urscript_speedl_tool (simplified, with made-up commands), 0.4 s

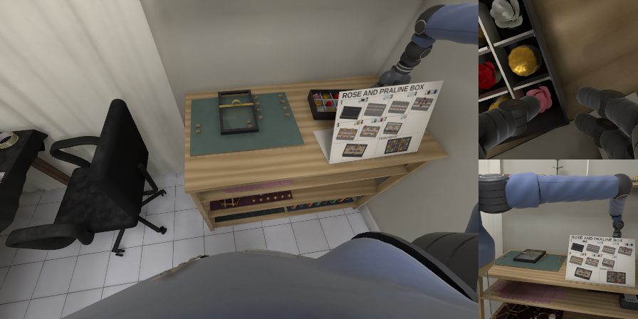R 663 640 737, -1 100 0, 92 1 -38, 37, tips 0 -30 177, 15 29 178, -15 29 178. Base. Head -6 57. Camera 717, 0 84 55, 100 1 0

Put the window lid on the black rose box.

speedl(in_tool([-0.003, 0.001, 0.020, -0.01, 0.01, 0.01]), a=5)
rq_move(194)
set_thumb([0.000, 0.000, 0.000])
set_index([0.000, 0.000, 0.000])
set_middle([0.000, 0.000, 0.000])
set_base([0.000, 0.000, 0.000])
set_head([0.00, 0.00])
